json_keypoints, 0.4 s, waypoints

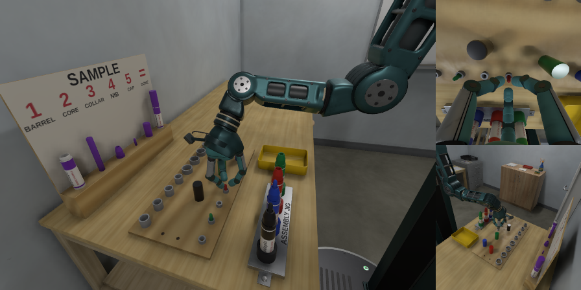R 451 114 42, 0 0 -100, -45 -89 0, 15, tips 0 -16 153, 13 8 152, -14 8 152. Base. Camera 289 520 406, 35 -79 -50, -93 -36 -6
{"arm": {"points": [451.2, 113.7, 162.0, 458.8, 129.3, 42.0, 443.0, 97.9, 42.1], "thumb": [0.0, -16.3, 152.6], "index": [13.4, 7.7, 152.1], "middle": [-13.8, 8.0, 152.0]}, "base": [0.0, 0.0, 0.000]}

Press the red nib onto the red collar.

{"arm": {"points": [450.8, 113.5, 147.9, 458.8, 129.4, 27.9, 442.8, 97.5, 27.9], "thumb": [0.0, -16.7, 152.1], "index": [13.7, 7.9, 152.2], "middle": [-14.1, 8.1, 152.2]}, "base": [0.1, 0.0, 0.000]}
